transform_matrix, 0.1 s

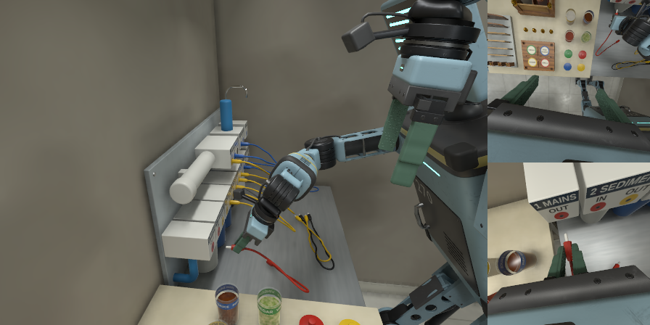R 617 84 190, 54 -1 -84, 0 -100 1, 13. L 356 332 561, 13 -2 -99, -17 -99 0, 110. Base. Camera 496 688 693, 15 -91 -38, -99 -15 -3
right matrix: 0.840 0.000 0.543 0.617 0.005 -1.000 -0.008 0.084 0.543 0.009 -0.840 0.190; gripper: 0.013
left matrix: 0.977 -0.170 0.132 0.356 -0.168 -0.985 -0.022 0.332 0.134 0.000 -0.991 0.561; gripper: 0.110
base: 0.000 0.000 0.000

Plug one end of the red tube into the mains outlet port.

right matrix: 0.836 0.003 0.548 0.636 0.007 -1.000 -0.004 0.083 0.548 0.007 -0.836 0.190; gripper: 0.000
left matrix: 0.976 -0.170 0.133 0.355 -0.168 -0.985 -0.023 0.331 0.135 0.000 -0.991 0.561
